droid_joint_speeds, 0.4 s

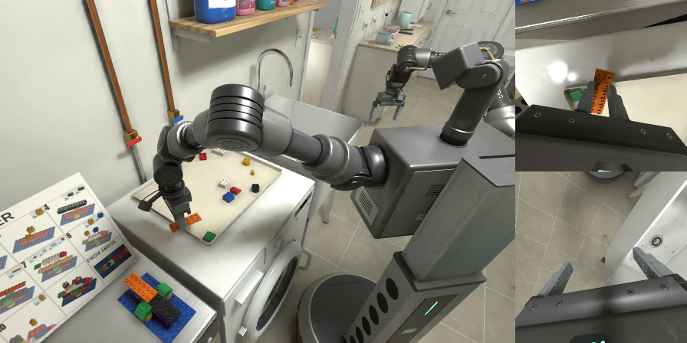R joints 120 16 -117 86 -75 30 156, 576 -173 142, 0 0 -100, 0 100 0, 110. L joints 25 131 -73 103 -43 28 16, 113 731 79, 0 0 -100, 90 44 0, 25. Torso joints 647. Base. Camera -460 598 733, 76 -14 -63, -15 -99 3

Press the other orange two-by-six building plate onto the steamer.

[0.00, 0.00, 0.00, 0.00, 0.00, 0.00, 0.00, 0.00, 0.09, 0.26, -0.83, -0.18, 0.49, 0.25, -1.89, 1.00, 0.000, 0.000, 0.000, 0.000]
